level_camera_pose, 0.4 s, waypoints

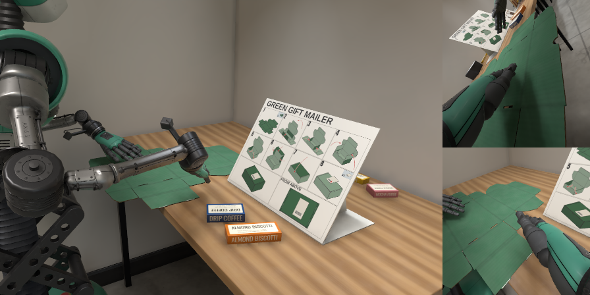R -124 416 923, -56 78 29, 53 6 84, 28, tips 55 104 74, 27 141 100, 4 153 102, -18 145 97, -39 121 88. L -376 498 1231, 28 96 5, -84 22 50, 27, tips 56 -104 74, 26 -140 101, 5 -152 104, -17 -144 98, -40 -123 85. Base. Camera 1265, 0 32 95, 100 -1 0
R469604481444578529553506584028t500500500i500500500m500500500r500500500l500500500 L406624558528596505416522550027t500500500i500500500m500500500r500500500l500500500 B500500500

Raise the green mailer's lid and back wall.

R475598486424547546562530572028i500503496m500500499l499502497 L408624563539591511427524564028t501500500i501499498m500499499r500499499
